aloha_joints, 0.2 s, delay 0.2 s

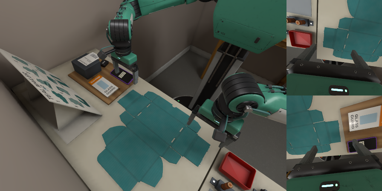R joints 57 51 -54 98 74 -98 42, 600 -316 161, 0 9 -100, -3 -100 -9, 110. L joints 66 22 -63 88 66 -105 55, 634 88 176, 0 0 -100, -4 -100 0, 110. Torso joints 763. Base. Camera 956 38 626, -53 -36 -77, -63 78 6
[1.149, 0.378, -1.095, 1.528, 1.151, -1.836, 0.955, 1.00, 0.988, 0.882, -0.943, 1.713, 1.297, -1.704, 0.726, 1.00, 0.763, 0.000, 0.000, 0.000]

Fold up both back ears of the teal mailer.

[1.149, 0.378, -1.095, 1.529, 1.151, -1.837, 0.956, 1.00, 1.072, 0.774, -0.986, 1.674, 1.239, -1.804, 0.791, 1.00, 0.763, 0.000, 0.000, 0.000]
